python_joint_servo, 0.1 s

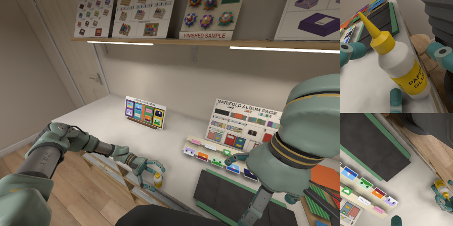R joints 95 35 -56 143 -109 138 152, 271 -157 312, 0 0 -100, 0 100 0, 142, tips 0 -82 147, 71 41 147, -71 41 147. L joints 79 46 -135 89 -149 -68 -36, 368 126 56, -26 -94 -21, -96 27 0, 82, tips 0 50 146, 43 -25 146, -41 -25 147. Torso joints 417. Base. Head 11 34. Camera 113 18 630, 81 16 -57, 20 -98 0
right.servo_j([1.666, 0.606, -0.973, 2.488, -1.902, 2.408, 2.656])
right.gripper.move(0.142)
right.move_thumb(0.000, -0.082, 0.147)
right.move_index(0.071, 0.041, 0.147)
right.move_middle(-0.071, 0.041, 0.147)
left.servo_j([1.382, 0.796, -2.351, 1.562, -2.609, -1.187, -0.633])
left.gripper.move(0.082)
left.move_thumb(0.000, 0.050, 0.146)
left.move_index(0.043, -0.025, 0.146)
left.move_middle(-0.041, -0.025, 0.147)
torso.move(0.417)
base.move(0.000, 0.000, 0.000)
head.move(0.200, 0.601)

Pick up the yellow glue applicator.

right.servo_j([1.666, 0.607, -0.974, 2.487, -1.902, 2.408, 2.655])
left.servo_j([1.380, 0.790, -2.352, 1.554, -2.609, -1.196, -0.628])
left.gripper.move(0.085)
left.move_thumb(0.000, 0.051, 0.146)
left.move_middle(-0.045, -0.026, 0.147)
